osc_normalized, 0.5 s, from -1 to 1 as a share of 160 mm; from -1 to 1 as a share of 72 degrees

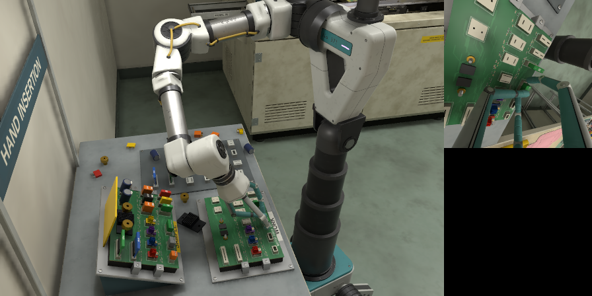R 326 104 39, -45 13 -88, -82 32 47, 41, tips 0 22 185, 25 14 200, -25 14 200. Base. Camera 757 748 892, -35 -71 -61, -89 45 -1

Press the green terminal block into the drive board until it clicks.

[0.000, 0.000, 0.000, 0.000, 0.000, 0.000, 0.73, 0.000, -0.098, 0.041, 0.000, 0.000, 0.000, 0.000, 0.000, 0.000, 0.000, 0.000, 0.000]
